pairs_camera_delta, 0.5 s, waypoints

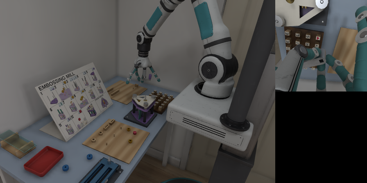R 24 -73 1191, -5 89 46, -25 -46 85, 12, tips 0 -13 146, 94 -30 143, 9 12 146, -8 12 147, -100 -32 140. Base. Camera 686, 5 -88 -46

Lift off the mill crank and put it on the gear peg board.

position x=-31 y=-49 z=+133 rotation rx=+1.9 ry=-28.3 rz=-14.8 grip=-12 thumb thumb_x=+0 thumb_y=+15 thumb_z=-10 index index_x=-3 index_y=+1 index_z=+2 middle middle_x=-7 middle_y=-12 middle_z=-8 ring ring_x=+8 ring_y=-12 ring_z=-8 little little_x=+0 little_y=+0 little_z=+0 | base forward=+0 left=+0 turn_left=+0.0
